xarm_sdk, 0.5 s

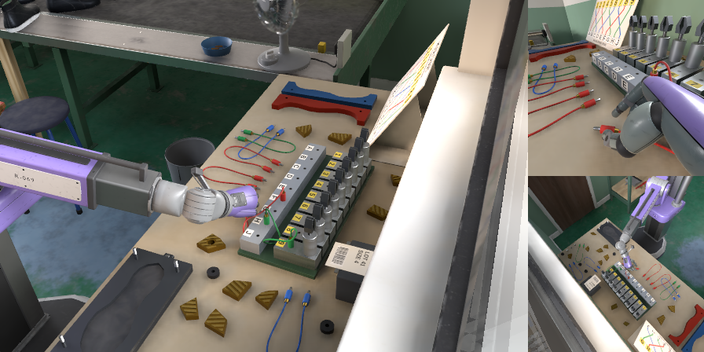R 606 325 33, -38 55 -74, 78 63 6, 9, tips 15 28 122, 15 67 123, 6 37 87, -9 32 78, -18 32 70. Base. Camera 1142 -647 962, -34 71 -61, 92 40 -4
arm.set_servo_cartesian([605.7, 324.9, 33.4, 175.2, -41.7, 132.2])
arm.set_gripper_position(80)
arm.move_thumb(14.6, 28.1, 121.8)
arm.move_index(15.2, 67.0, 122.7)
arm.move_middle(6.2, 36.6, 86.6)
arm.move_ring(-8.5, 31.8, 78.4)
arm.move_little(-18.2, 32.4, 70.3)
base.move(0.0, 0.0, 0.0)

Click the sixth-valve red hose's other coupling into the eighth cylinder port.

arm.set_servo_cartesian([599.9, 331.2, 6.4, 174.8, -41.8, 132.7])
arm.set_gripper_position(22)
arm.move_thumb(14.8, 34.4, 120.8)
arm.move_index(15.2, 63.9, 122.7)
arm.move_ring(-8.5, 31.7, 78.0)
arm.move_little(-17.9, 32.5, 70.7)
base.move(0.1, -0.1, 0.0)
